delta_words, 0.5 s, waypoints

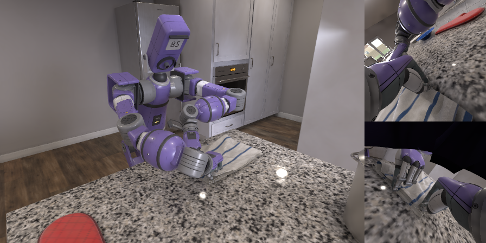R 97 451 672, 19 93 31, 49 -37 79, 0, tips 15 39 125, 17 52 126, 7 45 63, -10 43 56. L 21 457 735, 2 97 -23, -10 23 97, 0, tips 15 -37 125, 16 -56 125, 6 -44 74, -10 -40 66. Camera 476, -1 34 94, 100 2 0

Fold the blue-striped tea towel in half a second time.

R left 3 up 4 near 5 tipnear 1 cw 3 tipleft 1 open 5t500489500i498513500m500497509r500498509 L down 3 away 1 tipaway 0 open 5t500507501m500500500r500500500
